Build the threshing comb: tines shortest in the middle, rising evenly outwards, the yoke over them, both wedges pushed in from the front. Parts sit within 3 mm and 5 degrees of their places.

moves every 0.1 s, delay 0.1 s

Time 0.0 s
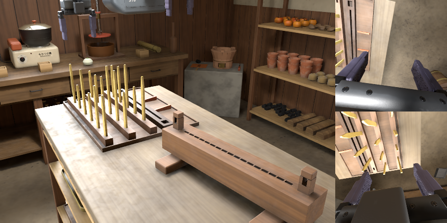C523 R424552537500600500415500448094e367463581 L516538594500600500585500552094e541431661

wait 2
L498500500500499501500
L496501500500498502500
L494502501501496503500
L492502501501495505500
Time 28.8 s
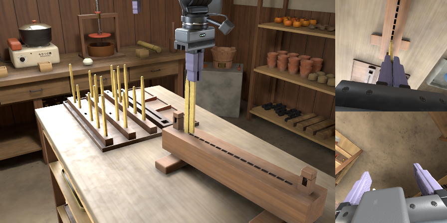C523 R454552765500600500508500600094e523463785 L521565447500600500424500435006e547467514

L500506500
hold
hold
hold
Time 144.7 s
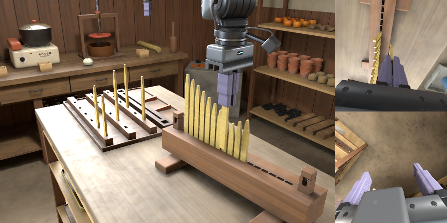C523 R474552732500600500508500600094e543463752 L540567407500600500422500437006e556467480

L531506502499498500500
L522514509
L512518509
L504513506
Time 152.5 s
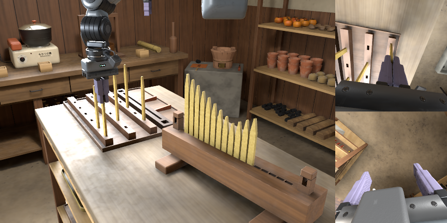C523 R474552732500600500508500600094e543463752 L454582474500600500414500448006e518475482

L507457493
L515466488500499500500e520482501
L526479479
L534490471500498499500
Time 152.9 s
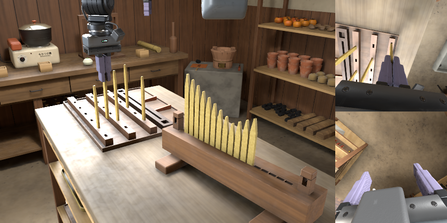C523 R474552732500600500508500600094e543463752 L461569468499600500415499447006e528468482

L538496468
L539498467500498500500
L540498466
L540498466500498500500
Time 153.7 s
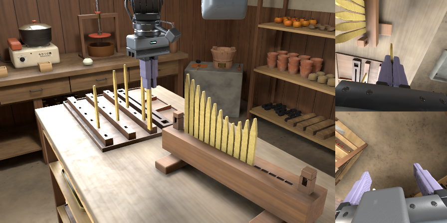C523 R474552732500600500508500600094e543463752 L496567439500600500418500443006e549462482

L539498467500498500500
L539498467
L539498467499498500500
L539498467
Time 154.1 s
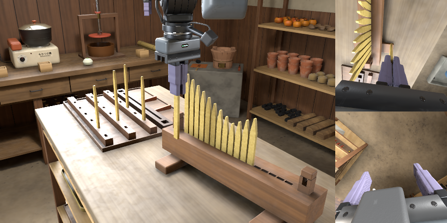C523 R474552732500600500508500600094e543463752 L514566424500600500420500441006e553462482

L539498466500498500500
L539498466
L539498467500498500500
L540498468
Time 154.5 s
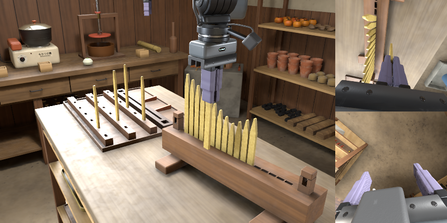C523 R474552732500600500508500600094e543463752 L532566409499600501421500438006e554467480

L541498471499498499500
L541499477499498499500
L537503493
L532507507500499500500
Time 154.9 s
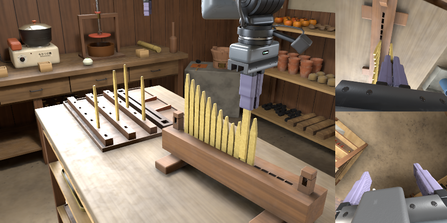C523 R474552732500600500508500600094e543463752 L550566400500600500423500437006e557471478

L521513511
L511517510500499500500
L504513506
hold
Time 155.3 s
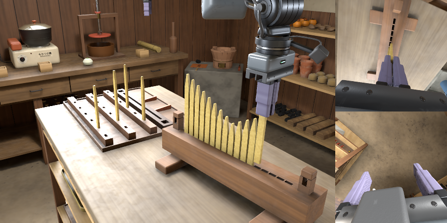C523 R474552733500600500508500600094e543463752 L556572404500600500423500436006e563471479

L500501500
hold
L500500500
hold
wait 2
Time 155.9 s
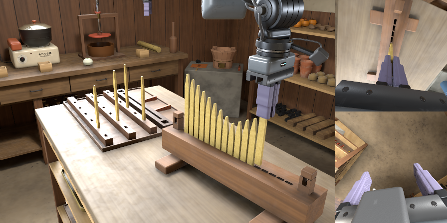C523 R474552732500600500508500600094e543463752 L556572404500600500423500436006e563471479

L500502500
L500503501
L500504501
L500505500
L500507500
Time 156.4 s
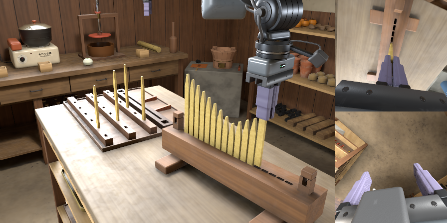C523 R474552732500600500508500600094e543463752 L556574405500600500423500436006e563472479

L500507500
L500504500
hold
L500500500
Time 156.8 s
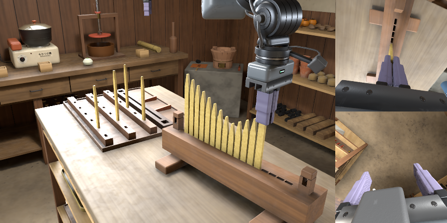C523 R474552732500600500508500600094e543463752 L556575405500600500423500436006e563473478

hold
L500502500
L500509500
L500516500
L500516500
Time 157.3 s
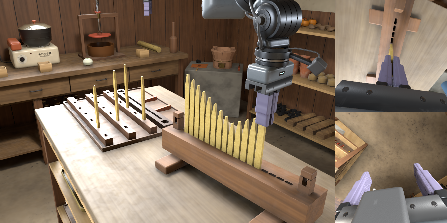C523 R474552732500600500508500600094e543463752 L556579405500600500423500436006e563476477

L500512500500499500514
L500507500
hold
hold
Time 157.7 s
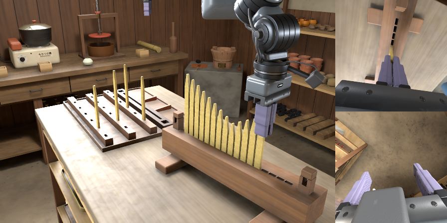C523 R474552732500600500508500600094e543463752 L556583405500600501424500435013e563478477

hold
hold
L500497500
L500486500
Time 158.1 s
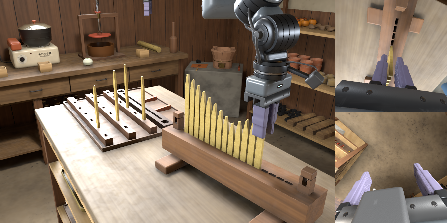C523 R474552732500600500508500600094e543463752 L556582405500600501424500435020e563478477

L500473500
L498462501
L493459506
L483468513500501500500
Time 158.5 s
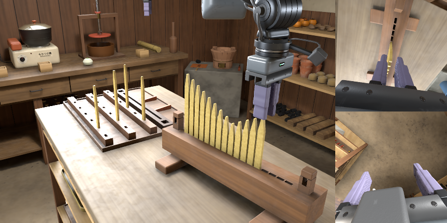C523 R474552732500600500508500600094e543463752 L555567406500600500424500435020e563468481

L473481521500502500500
L465491527
L460496530501501500500
L459498532501502500500
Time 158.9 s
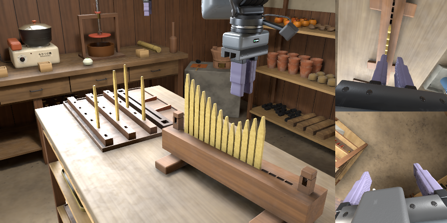C523 R474552732500600500508500600094e542463752 L540562417500600500423500437020e563459485

L459499532500502500500
L459499532500502501500
L459499532
L459500532501501500500
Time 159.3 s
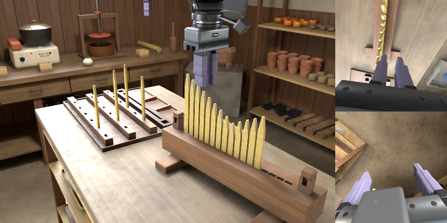C523 R474552732500600500508500600094e542463752 L521561431500600500421500439020e562456487

L458501532501502500500
L459503532500502500500
L459505531500502500500
L459506531
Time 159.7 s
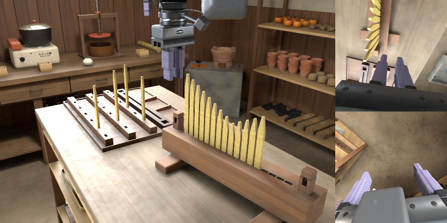C523 R474552732500600500508500600094e542463752 L503562445500600500419500441020e557456486

L459506532501502500500
L459506531e478507495
L459506531500502500500
L460507531
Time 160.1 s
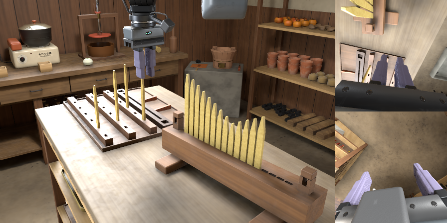C523 R474552732500600500508500600094e542463752 L484565459500600500417500444020e547460483

L459507532500501501500
L459506532500502501500
L459506531500502500500
L459506531e462508505
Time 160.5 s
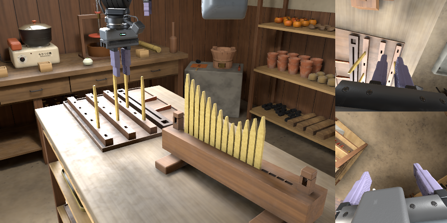C523 R474552732500600500508500600094e542463752 L466568473500600500416500445020e533467481

L459506531500502500500e460502510
L460509529e460501513
L464514527501502501500e463503514
L476519520
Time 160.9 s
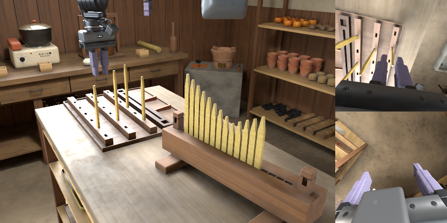C523 R474552732500600500508500600094e542463752 L447573487500600500415500448020e515468487

L487520511
L495513504
L498505501
L500501499
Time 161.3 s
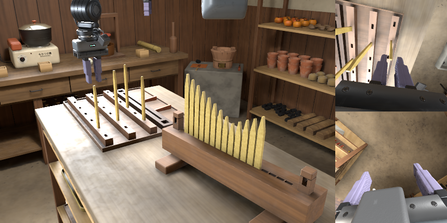C523 R474552732500600500508500600094e542463752 L445578488500600500415500448020e510470488

hold
hold
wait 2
L500515501
L501529501500500500493
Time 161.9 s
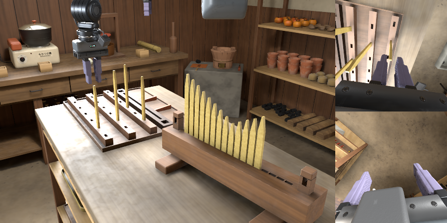C523 R474552732500600500508500600094e543463752 L445579488500600500415500448020e510472488

L502531500
L500525500
L499514500
L500504500
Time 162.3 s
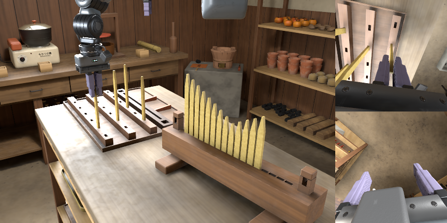C523 R474552732500600500508500600094e543463752 L445591489500600500415500448013e506477488

hold
L500500500500500500487
hold
hold
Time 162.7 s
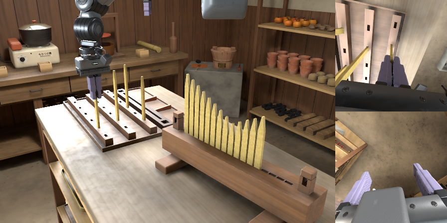C523 R474552732500600500508500600094e543463752 L445592488500600500415500448006e506477488

hold
L500498500
L500488500
L500476500
L500461499
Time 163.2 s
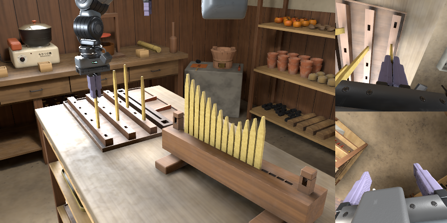C523 R474552732500600500508500600094e543463752 L445588489500600500415500448006e508474488

L503453497
L510457492
L518468484500499499500
L528481474
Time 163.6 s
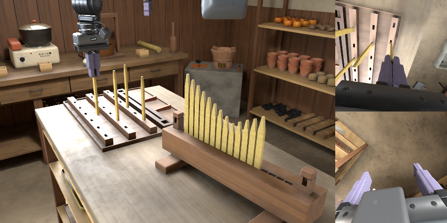C523 R474552732500600500508500600094e543463752 L448569486499600500415500448006e518467486

L536492466499498499500e536500487
L540497463e537501488
L540498464500499500500e536498492
L540498463500498500500
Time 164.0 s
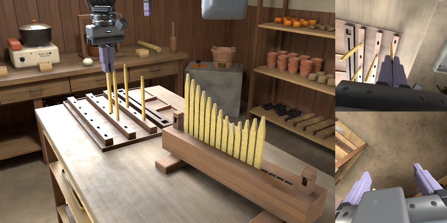C523 R474552732500600500508500600094e543463752 L464565471500600500416500446006e535467481

L540499463
L540498463500499499500
L541498463500498499500
L540498462499498500500
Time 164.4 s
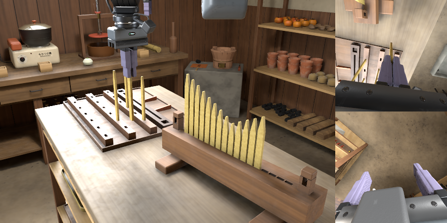C523 R474552732500600500508500600094e543463752 L485565453500600500418500443006e547463482

L540498463
L540498463500498500500
L540497463
L539498464500499500500
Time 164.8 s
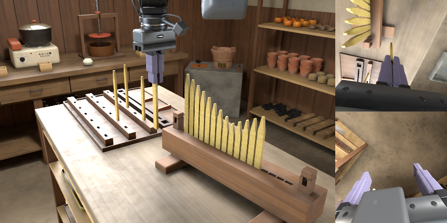C523 R474552732500600500508500600094e543463752 L503564436500600500419500442006e554461483

L539498463499498500500
L540498463
L540498463500498500500
L540498463
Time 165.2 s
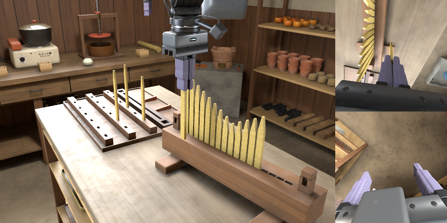C523 R474552732500600500508500600094e543463752 L521563420500600500420500439006e556462482

L540498464500499499500
L540498464499498499500
L539498464499498500500
L541498466
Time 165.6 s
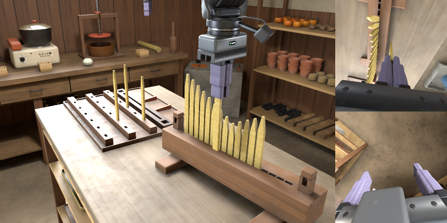C523 R474552732500600500508500600094e543463752 L537562406500600500422500438006e555468479

L542498471499499500500
L539502488499498500500
L533507504500498500500
L523513510
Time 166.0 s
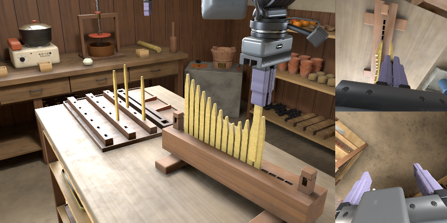C523 R474552732500600500508500600094e543463752 L554562398500600500423500436006e559473478

L512518510
L505513506
L502505502
L500501500
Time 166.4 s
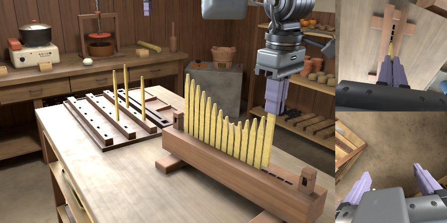C523 R474552732500600500508500600094e543463752 L559568401500600500423500436006e563473478

hold
hold
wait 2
L500504500500499500500
L501507500
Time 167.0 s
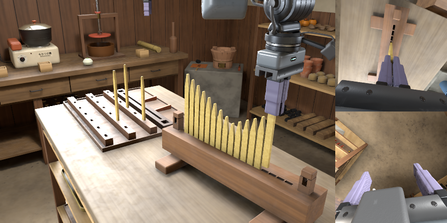C523 R474552732500600500508500600094e543463752 L559569401500600500423500436006e563474478

L501509500
L500509499
hold
hold
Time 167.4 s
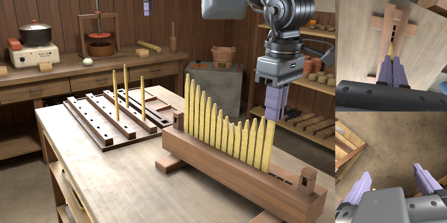C523 R474552732500600500508500600094e543463752 L560572401500600500424500435006e563476477

L500500500
hold
L500502500
L500508500
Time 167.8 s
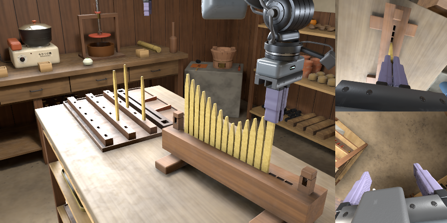C523 R474552732500600500508500600094e543463752 L560573401500600500424500435006e563476477

L500516500
L500517500
L500512500500500499514
L500506500
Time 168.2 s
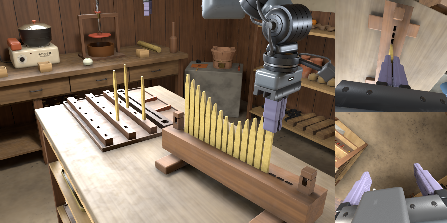C523 R474552732500600500508500600094e543463752 L559579401500600500424500435006e563480476

hold
hold
hold
hold
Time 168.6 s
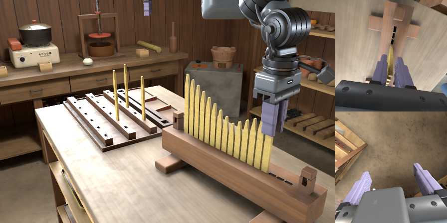C523 R474552732500600500508500600094e543463752 L560580401500600500424500435020e563480476

L500498500
L500487500
L500473501
L498462503
L494458507
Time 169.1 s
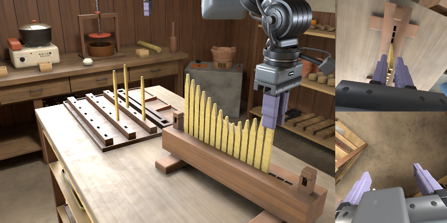C523 R474552732500600500508500600094e543463752 L559569401501600500424500435020e563473478

L487468518500501501500
L479481528
L473492537500501500500
L470497541501502500500
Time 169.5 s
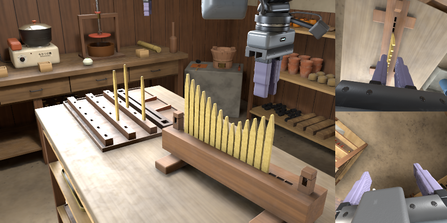C523 R474552732500600500508500600094e543463752 L550559413500600499423499436020e567460486

L469499542501502500500
L469499542500502500500
L469499543
L469500543501502500500e504489510
